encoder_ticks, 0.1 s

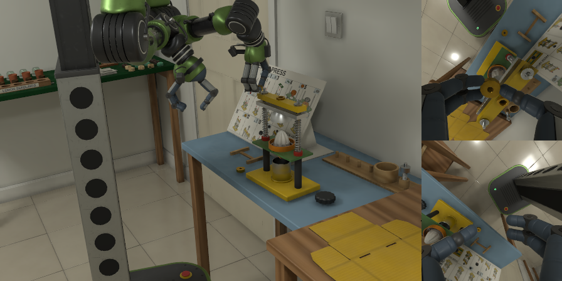R joints -69 -46 134 -40 -91 -86, 181 -161 280, 0 0 -100, -91 43 0, 42, tips 0 -30 130, 12 29 131, -12 29 131. L joints -59 16 87 -42 -108 -87, 382 -143 307, 2 -1 -100, 70 71 1, 20, tips 0 19 129, 12 -19 130, -12 -19 130. Torso joints 837. Base. Camera -57 -1525 732, 19 91 -37, 97 -23 -7
1268,1526,3576,1593,1009,1068,42,0,-30,130,12,29,131,-12,29,131,1377,2227,3043,1572,814,1054,20,0,19,129,12,-19,130,-12,-19,130,837,0,0,2048

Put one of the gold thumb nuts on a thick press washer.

1267,1527,3576,1593,1009,1068,42,0,-30,130,12,29,131,-12,29,131,1393,2367,2875,1580,826,1075,6,0,15,127,12,-14,129,-12,-15,129,837,0,0,2048
